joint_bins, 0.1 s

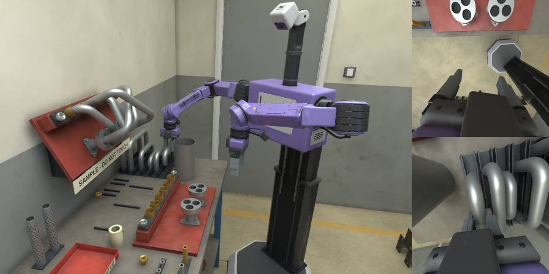R joints 103 102 60 114 -78 -87 -1, 371 -497 915, 5 -6 -100, 66 -75 8, 27. L joints 109 35 75 117 -48 -96 48, 404 71 1051, 0 0 -100, -87 -50 0, 81. Torso joints 820. Base. Camera 1061 717 1523, -57 -74 -36, -79 61 2

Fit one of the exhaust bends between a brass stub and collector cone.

131 129 136 131 138 114 134 1 128 128 128 128 128 128 128 220 128 128 128 128
